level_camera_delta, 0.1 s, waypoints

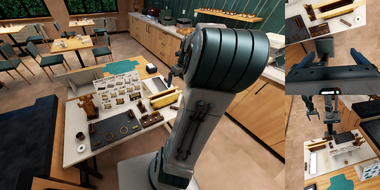R 214 404 498, 0 100 0, 96 0 27, 110. Base. Head -15 45. Camera 1624, 0 71 70, 100 0 0

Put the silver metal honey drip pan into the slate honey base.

R498538531500500500500
